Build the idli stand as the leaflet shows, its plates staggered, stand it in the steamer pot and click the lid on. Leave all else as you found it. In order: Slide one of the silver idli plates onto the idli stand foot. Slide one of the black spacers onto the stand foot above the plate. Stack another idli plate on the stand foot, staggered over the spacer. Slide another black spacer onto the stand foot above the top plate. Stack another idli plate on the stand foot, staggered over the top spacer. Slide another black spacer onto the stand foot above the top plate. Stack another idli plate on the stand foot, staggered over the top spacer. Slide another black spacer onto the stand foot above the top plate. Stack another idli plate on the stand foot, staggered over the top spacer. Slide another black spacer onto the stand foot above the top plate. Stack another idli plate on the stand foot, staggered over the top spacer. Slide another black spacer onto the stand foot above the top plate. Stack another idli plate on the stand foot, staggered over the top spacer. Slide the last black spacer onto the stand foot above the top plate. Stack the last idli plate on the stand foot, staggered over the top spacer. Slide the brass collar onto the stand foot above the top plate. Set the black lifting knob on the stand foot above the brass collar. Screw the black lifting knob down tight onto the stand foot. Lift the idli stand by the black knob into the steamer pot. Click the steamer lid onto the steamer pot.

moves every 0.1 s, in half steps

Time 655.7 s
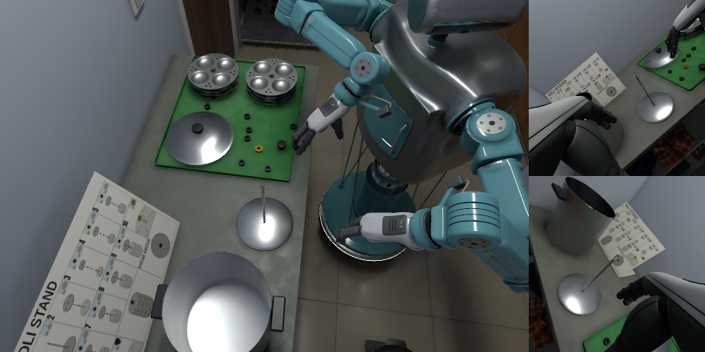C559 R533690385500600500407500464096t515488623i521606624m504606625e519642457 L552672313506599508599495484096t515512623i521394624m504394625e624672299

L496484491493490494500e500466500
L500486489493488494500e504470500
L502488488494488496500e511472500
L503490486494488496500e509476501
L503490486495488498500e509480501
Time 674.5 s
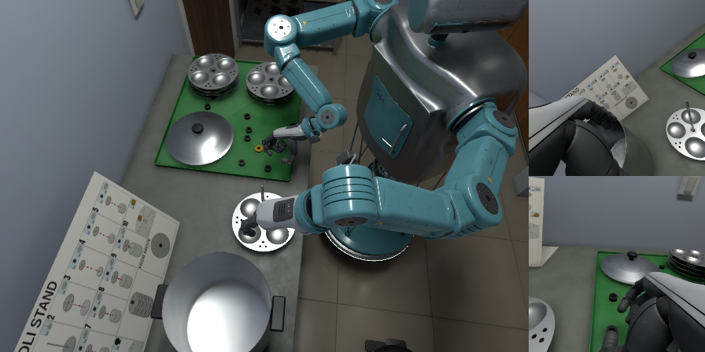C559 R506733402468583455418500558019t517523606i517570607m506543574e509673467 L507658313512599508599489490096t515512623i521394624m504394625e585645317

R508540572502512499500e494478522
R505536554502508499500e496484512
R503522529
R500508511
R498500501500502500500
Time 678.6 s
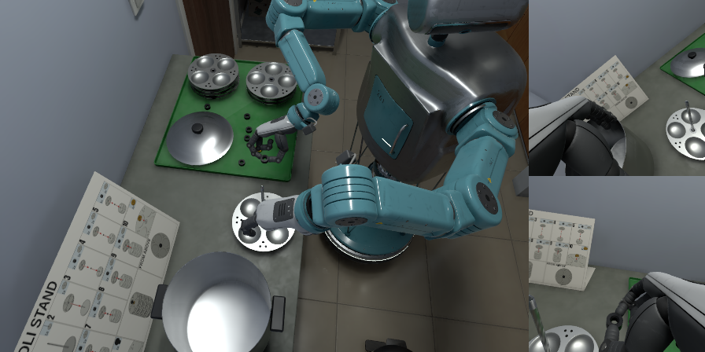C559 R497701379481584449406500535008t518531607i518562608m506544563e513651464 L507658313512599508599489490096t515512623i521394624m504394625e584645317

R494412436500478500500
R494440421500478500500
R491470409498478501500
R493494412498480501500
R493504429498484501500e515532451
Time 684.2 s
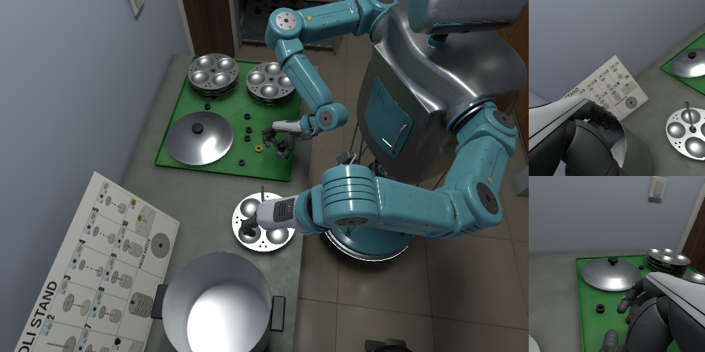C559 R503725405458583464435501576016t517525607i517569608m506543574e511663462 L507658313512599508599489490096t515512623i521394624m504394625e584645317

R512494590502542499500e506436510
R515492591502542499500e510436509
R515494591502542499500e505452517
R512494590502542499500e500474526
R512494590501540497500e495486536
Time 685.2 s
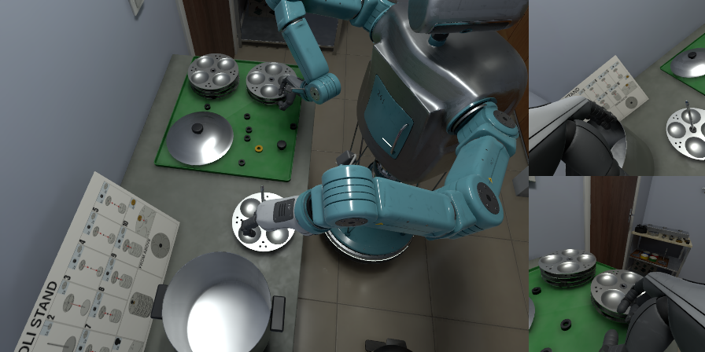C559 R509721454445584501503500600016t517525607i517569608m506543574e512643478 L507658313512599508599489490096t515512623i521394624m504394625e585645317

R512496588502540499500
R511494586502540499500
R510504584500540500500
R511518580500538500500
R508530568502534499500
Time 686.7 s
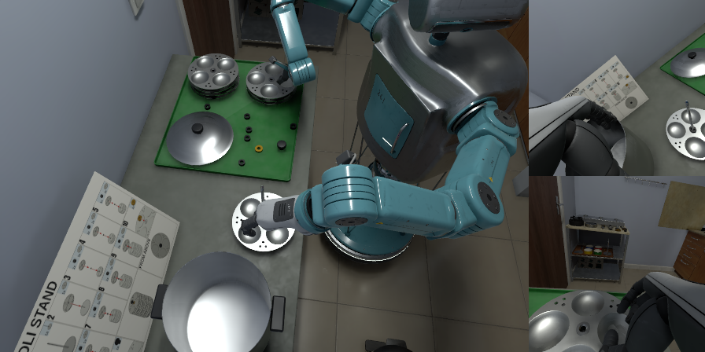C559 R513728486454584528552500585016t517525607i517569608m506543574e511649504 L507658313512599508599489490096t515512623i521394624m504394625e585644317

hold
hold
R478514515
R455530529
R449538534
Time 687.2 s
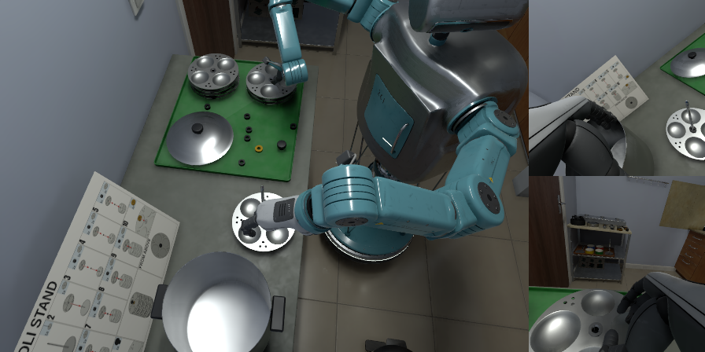C559 R507732489454584528552500585016t517525607i517569608m506543574e512651507 L507658313512599508599489490096t515512623i521394624m504394625e585644317

R457538528
R476534516
R491530506
R498518501501498502500
hold
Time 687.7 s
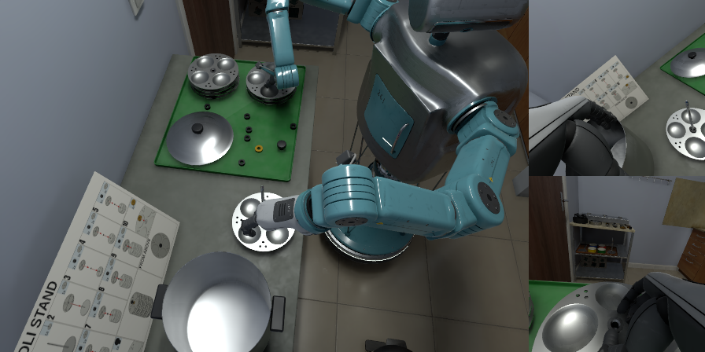C559 R502738492453584528552500586016t517525606i517569607m506543574e511656509 L507658313512599508599489490096t515512623i521394624m504394625e585644317

hold
hold
Rt500505500i500495500
R500500500
hold
Ri501495500
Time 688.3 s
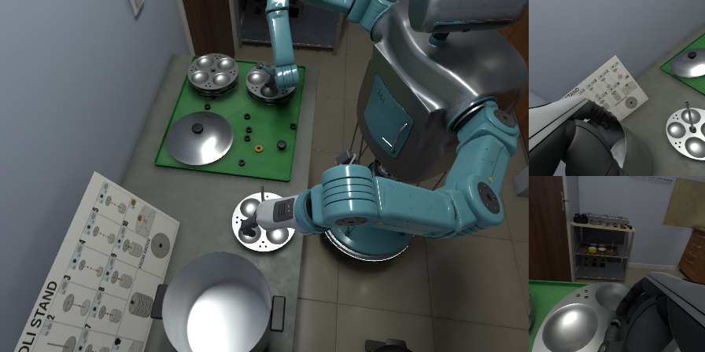C559 R502738492453584528551500586009t518530606i518564607m506543574e511656509 L507658313512599508599489490096t515512623i521394624m504394625e585644317

hold
Rt499496500i500495500
Rt500498500i500499500
Rt500502499i500498499m500500499
Rt501505498i501497498m500500497
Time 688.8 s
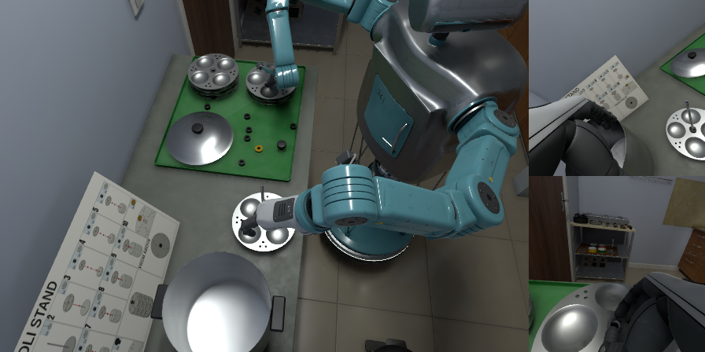C559 R502738492453584528551500586008t518529606i518561608m506543573e511656509 L507658313512599508599489490096t515512623i521394624m504394625e585644317

Rt500504499
Rt500502499i501497499m500500497
Rm500500497
R500502500m500500497
R501502502m500500497
Rm500500497
Rt499502499i500496498
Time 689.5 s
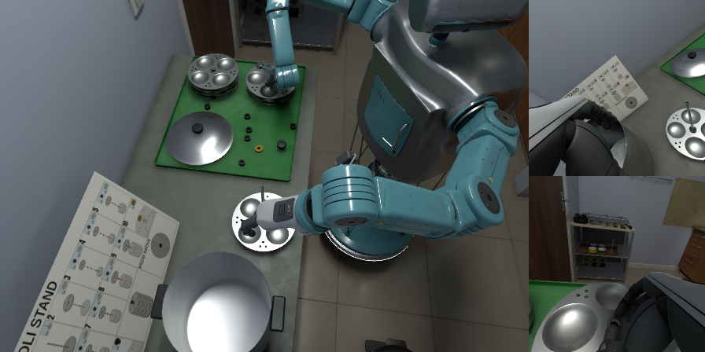C559 R502738492453584528551500586007t518530606i519561608m506544567e511656509 L507658313512599508599489490096t515512623i521394624m504394625e585644317

Rt499503498m500501498
Rt499504498i500495497m500501498
R500496500i501493497m500501498
R500484500t499505497m500501498
R500470500500498500500t499504497i501494497
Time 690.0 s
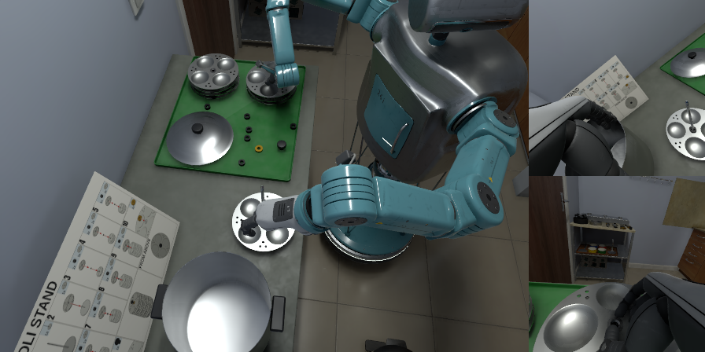C559 R502736492453584528551500586008t518531607i518561608m506545564e511655509 L507658313512599508599489490096t515512623i521394624m504394625e585644317

R500462500500494500500t500502498i501496498
R501452491500488500500t500501498m500499501
R500442472500478500500t500502498e510458492
R497442445500470500500i501495497e504454466
R497450417502466499500t500503498i501494497m500500499
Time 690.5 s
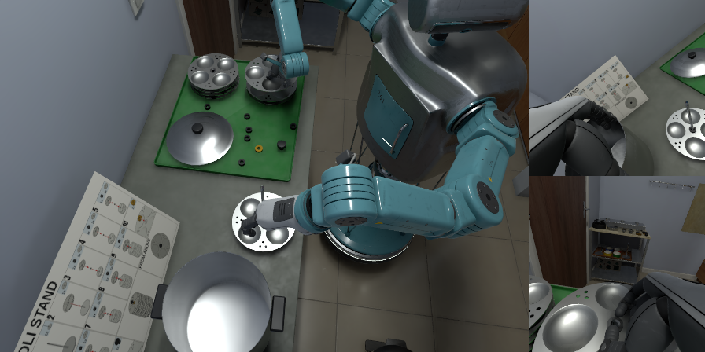C559 R502723484449584519534500594007t518531607i518562608m506544564e514646508 L507658313512599508599489490096t515512623i521394624m504394625e585645317

R495456403502466499500t500504498
R496458398500466500500t500505497i501493496m500501499
R495458396498464501500
R495458396500464500500e510466427
R493458397500464500500e523452424
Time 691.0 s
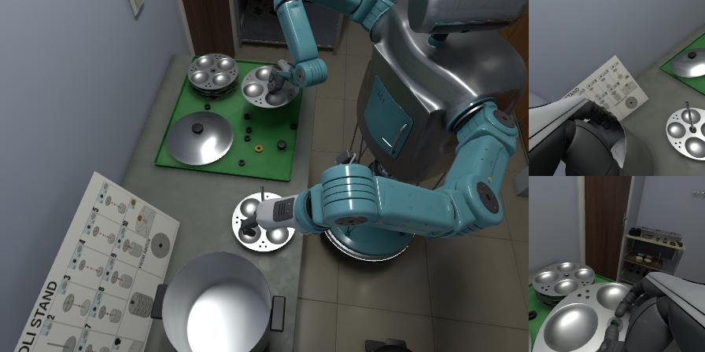C559 R501711456446584502503499600008t518531607i518561608m506545563e514638488 L507658313512599508599489490096t515512623i521394624m504394625e585645317

R493458397500464500500e526454431
R494458399498464501500e523470444
R494458399498464501500e519480451
R494458399500464500500e518486454
R493458397500464500500e518486458
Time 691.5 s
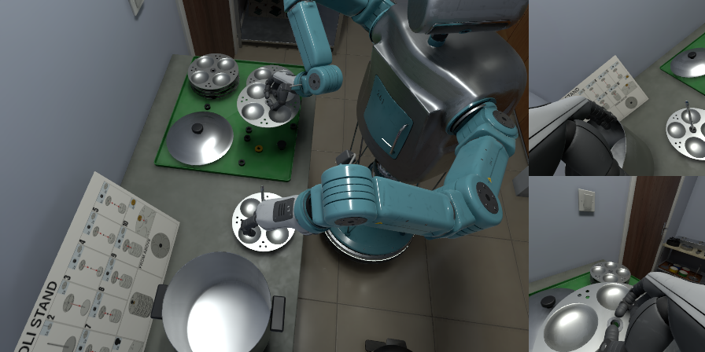C559 R499700428448584484470499595008t518531607i518561608m506545563e520630473 L507658313512599508599489490096t515512623i521394624m504394625e585645317

R493458397498464501500e520486459
R494458399498464501500
R491458398498464501500
R491458398498464501500
R493462397500462500500
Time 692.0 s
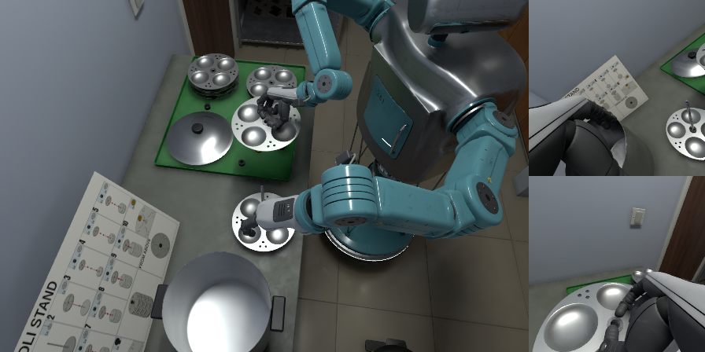C559 R498689399456584468441500581008t518531607i518561608m506545563e525628462 L507658313512599508599489490096t515512623i521394624m504394625e585645317

R492466395500462500500
R491474392498462501500e501528459
R490486390498462501500e487554458
R490500390498464501500e485572452
R489508392498464501500e490578448
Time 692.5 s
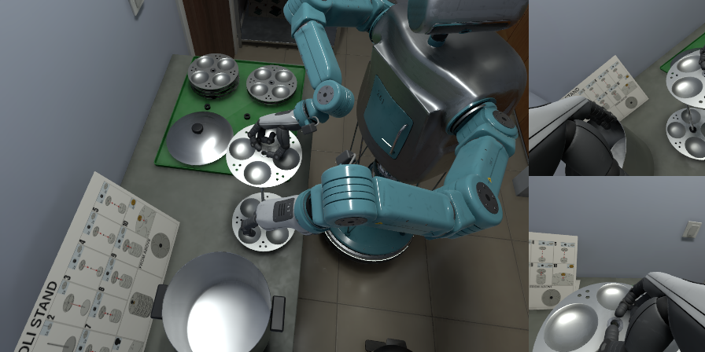C559 R497685370470584456417500556008t518531607i518561608m506545563e525638450 L507658313512599508599489490096t515512623i521394624m504394625e585645317

R491512402498468501500e498570453
R491512419498474501500e503562458
R495508444498482501500e506546472
R496506474
R498500494496498501500
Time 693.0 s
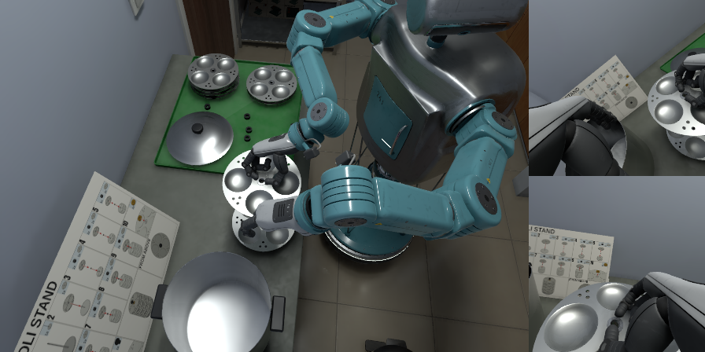C559 R496687354478584451409500541008t518531607i518561608m506545563e526651440 L507658313512599508599489490096t515512623i521394624m504394625e584645317

hold
hold
R496506501500494500500
R496510501500490500500
R497518503500492500500
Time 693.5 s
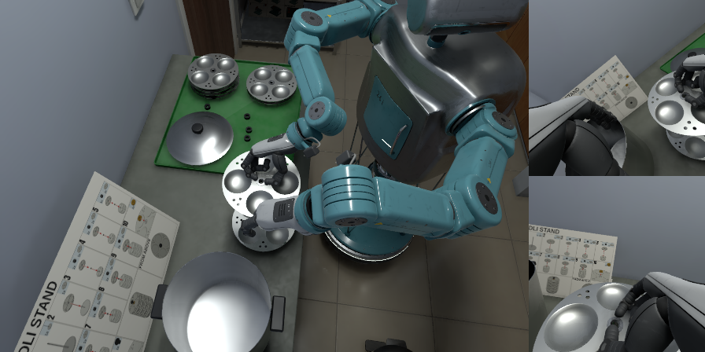C559 R495688355480584449407500537008t518531607i518561608m506545563e524651442 L507658313512599508599489490096t515512623i521394624m504394625e584645317

R500524500
R500530500
R500532500t498505497i501493497
R498540501e493532499
R498552501e491546499
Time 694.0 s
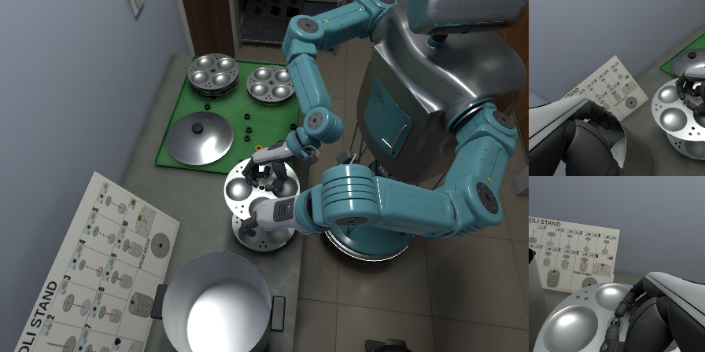C559 R496698355480584449407500536008t517531607i518562608m506545563e523656442 L507658313512599508599489490096t515512623i521394624m504394625e585645317

R498572501e491556499
R498588501e493570499
R498600501e497574499
R498604501e502568499
R498602501e506572500
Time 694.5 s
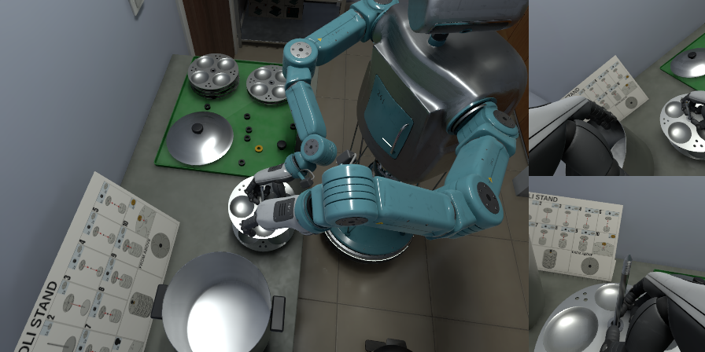C559 R496722354480584449407500536008t517531607i518562608m506545563e522673442 L508658313512599508599489490096t515512623i521394624m504394625e585645317

R498596501e510568498
R498576501e510550498
R498554501
R498530501
hold
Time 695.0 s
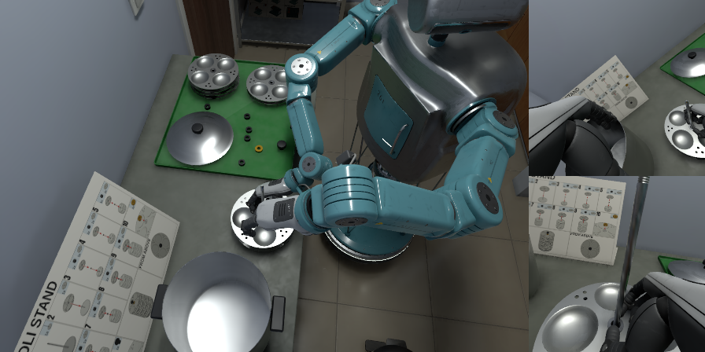C559 R496738354480584449407500536008t517531607i518562608m506545563e524685441 L507658313512599508599489490096t515512623i521394624m504394625e585645317

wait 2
Rt500502498i501496498
Rt500501500i500499500
Rt500499500i500501500
Rt500498500i500502500
Rt500497501i500503500
Rt499496501i499504500
Rt499494499i499508500m500499504
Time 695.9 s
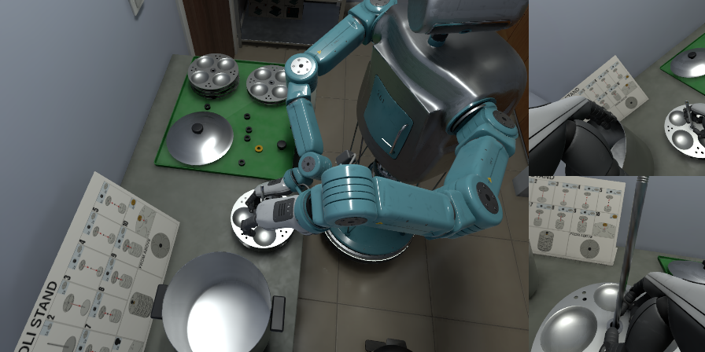C559 R495738355480584449407500537012t517528607i518564608m506545563e524685441 L507658313512599508599489490096t515512623i521394624m504394625e585645317

R502500499t499492499i499506499m500500506
Rt500493499m500500506
Rt500498500m500500506
Rt501502500m500499505
R500498500m500499504
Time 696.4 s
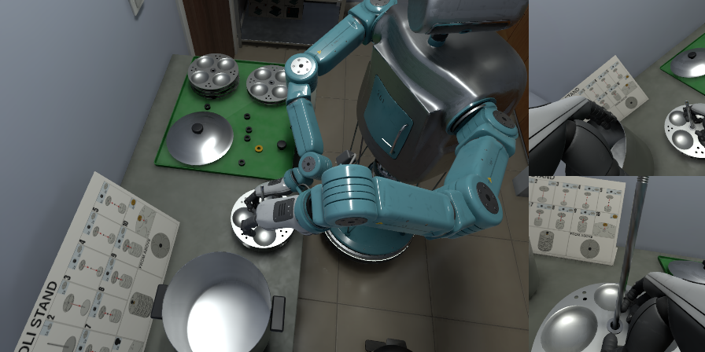C559 R495738355480584449407500536021t516521606i517570608m506544572e524685441 L507658313512599508599489490096t515512623i521394624m504394625e585645317

R505492513
R513484533t500501500
R522472554500506500500
R528462569500514500500
R522462582500522500500
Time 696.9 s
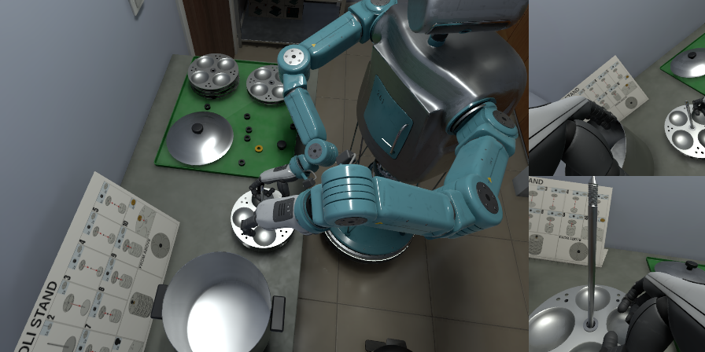C559 R499732365477584450409500541019t517523606i517570608m506544574e518683449 L507658313512599508599489490096t515512623i521394624m504394625e585645317

R507474592499528498500e472468543
R490490599501530497500e473454545
R476502600502528499500e473468552
R469510601502528499500e477478555
R465514600502528499500e479480556
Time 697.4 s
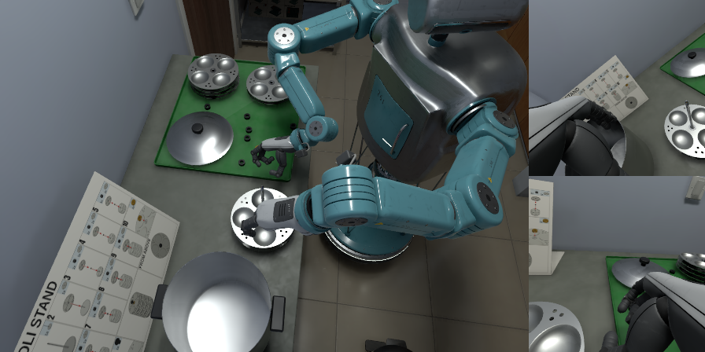C559 R496729391466584457421500562019t517523606i517570608m506544574e511675462 L507658313512599508599489490096t515512623i521394624m504394625e585645317

R466518598502528499500e483486554
R470528592502528499500e488484546
R473534578500526500500e493478531
R480536562500522500500e496488521
R488530539502514499500
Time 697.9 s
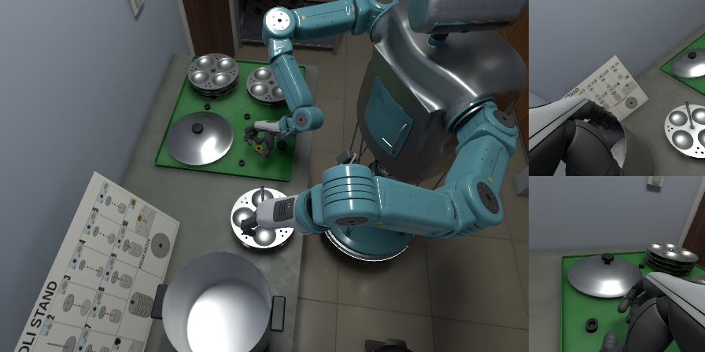C559 R488737413457583466438500578019t517523606i517570608m506544574e508671473 L507658313512599508599489490096t515512623i521394624m504394625e585645317

R494516517
hold
hold
hold
hold
R478514483
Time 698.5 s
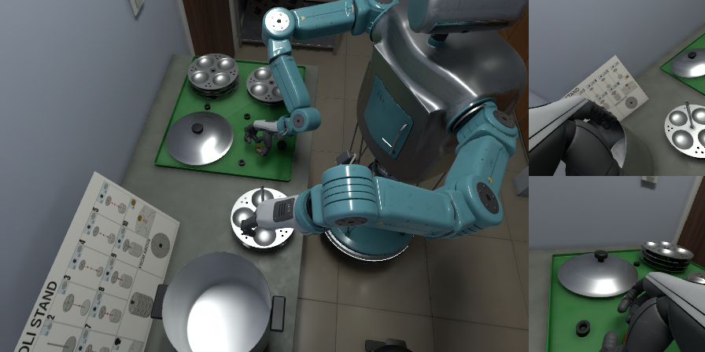C559 R487739416456584468440500580019t517523606i517570608m506544574e508672474 L507658313512599508599489490096t515512623i521394624m504394625e585645317

R457528468
R453536463
R461534468498500501500
R478534483
R491530495
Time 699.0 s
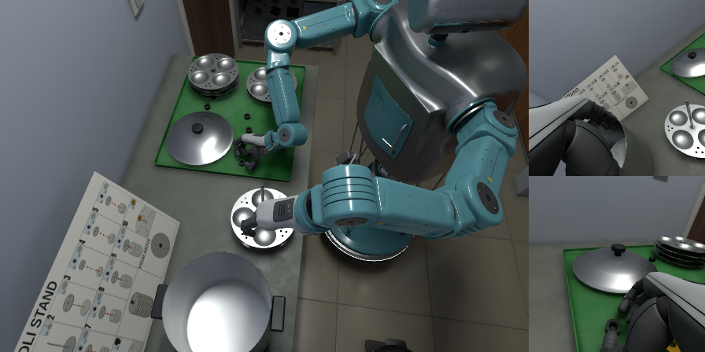C559 R477747408456584467440500580019t517523606i517570608m506544574e509677467 L507658313512599508599489490096t515512623i521394624m504394625e585645317

R500518500500500500500
hold
R500500500
hold
Rt500502500i500497500
Rt501505500i501495500
hold
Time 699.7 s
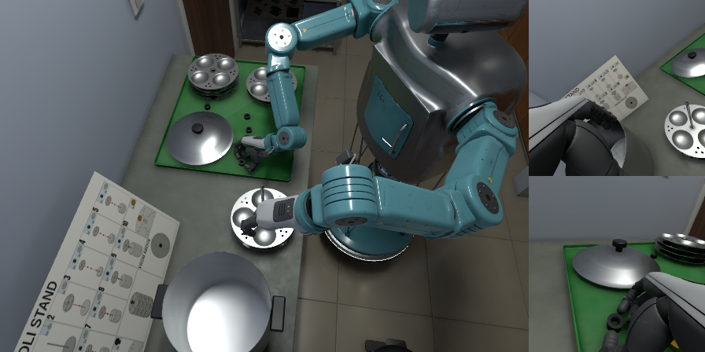C559 R477750408456584467440500580016t517525606i517568608m506544574e510679467 L507658313512599508599489490096t515512623i521394624m504394625e585645317

Ri500495500
Rt500502500i500495500
Rt500502500i501495500
Rt500502500i501495500
Rt500499499i500499499
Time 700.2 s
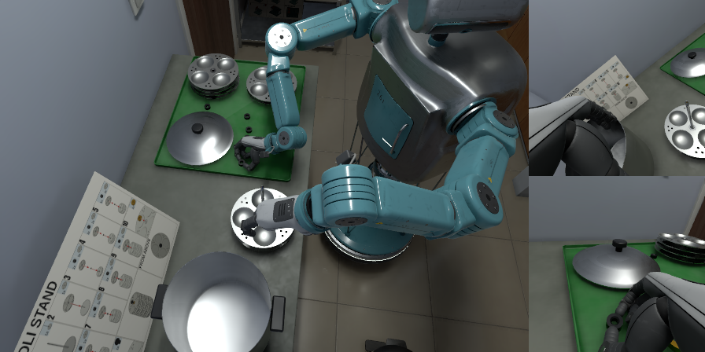C559 R477750408456584467440500580009t518529607i518562608m506544574e510679467 L507658313512599508599489490096t515512623i521394624m504394625e585645317

Rt500502498i500498498m500500498
Rt500504498i500496497m500500497
Ri501496498m500500497
Rt500505498i501494498m500500497
R500494500t500505498i501493498m500500497
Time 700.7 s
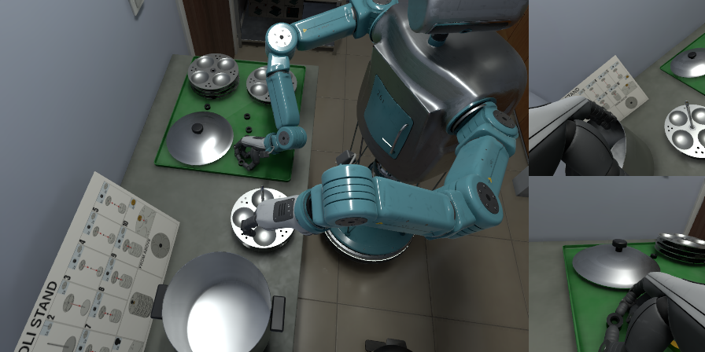C559 R477750408456584467440500580008t518530606i518562608m506544571e510679467 L507658313512599508599489490096t515512623i521394624m504394625e585645317

R500472500t500504498i501494498m500500497
R502448495500498500500t500501499i501496498m500500497
R507430480500490500500m500500497
R512422465500482500500
R514418454500478500500
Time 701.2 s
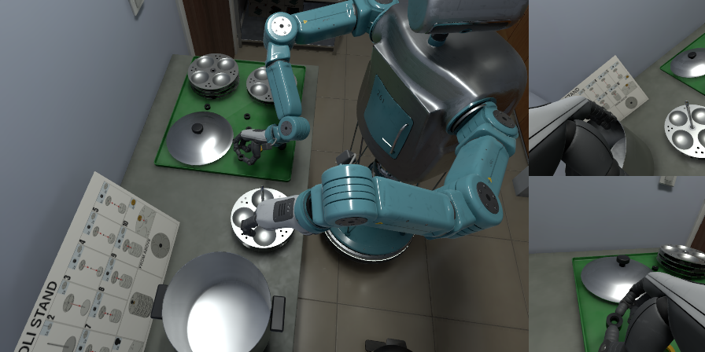C559 R479736404458584464435500576008t518530606i518562608m506544566e509670468 L507658313512599508599489490096t515512623i521394624m504394625e585645317

R517418446500474500500
R519416441500472500500
R519414441500472500500
R517416441500472500500
R517416441500470500500
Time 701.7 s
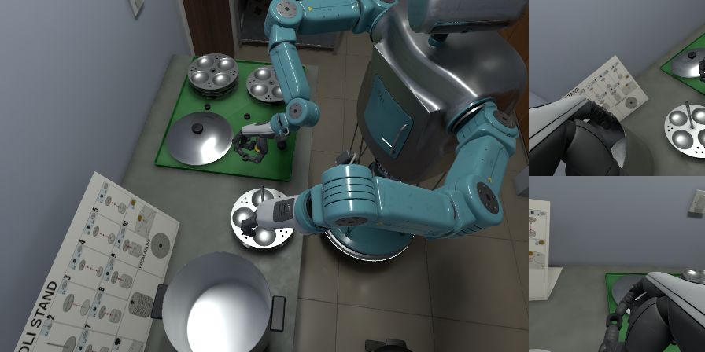C559 R484713389468584456418500558008t518530606i518562608m506544566e511657465 L507658313512599508599489490096t515512623i521394624m504394625e585645317

R517416441500470500500
R517416441500472500500
R518420439500472500500
R522430431498470501500t500502499
R524454421498470501500i501495498
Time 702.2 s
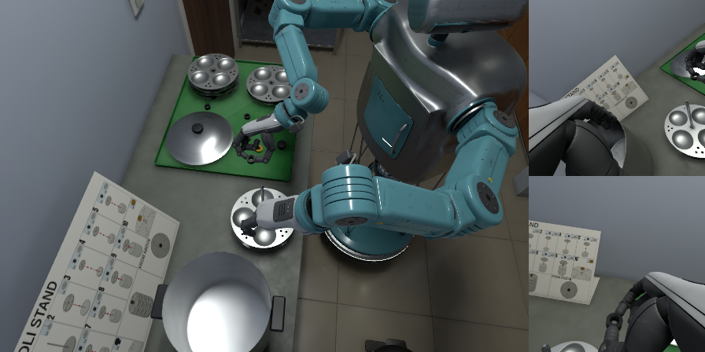C559 R490692372481584449406500534008t518530607i518562608m506544566e515648460 L507658313512599508599489490096t515512623i521394624m504394625e585645317

R527480416500470500500t500503498m500501499
R525498423500476500500t500504498i501494497m500501498e516526453
R518506439498482501500i501493497e510532461
R510506466498490501500t500505497m500500498
Rt500504498
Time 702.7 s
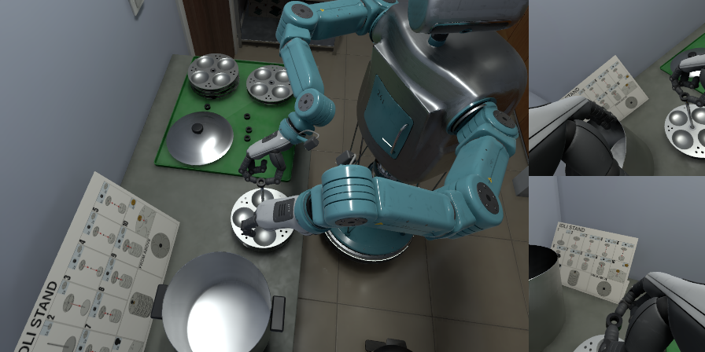C559 R496690354492584446401500515008t518530607i518562608m506545564e519652449 L507658313512599508599489490096t515512623i521394624m504394625e585645317

R500500500t500502499i501495498
Rt499501499i500496498m500500501
R498502501m500500502
R499506503t500501499
R500512506m500500502
